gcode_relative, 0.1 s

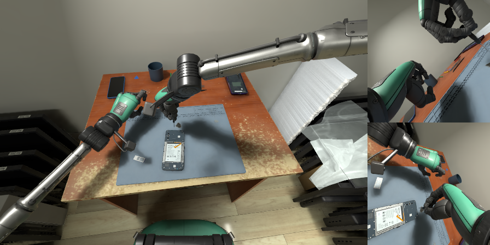R 472 42 862, -1 -16 -99, 70 70 -13, 0, tips 12 38 124, 21 48 122, 4 55 123, -9 33 67, -19 34 62. L 570 159 825, 73 -26 -63, -52 38 -76, 10, tips 17 -29 107, 18 -65 108, 6 -43 74, -10 -40 66, -21 -40 60. Base. Head 0 44. Camera 148 0 1258, 60 0 -80, 0 -100 0

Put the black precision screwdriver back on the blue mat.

T1 G91 G1 X0.2 Y-1.7 Z1.3 A0.1 B-0.2 C-8.5 S0.4
T2 G91 G1 X0.3 Y-0.1 Z1.6 A0.0 B0.0 C0.0 S10.3
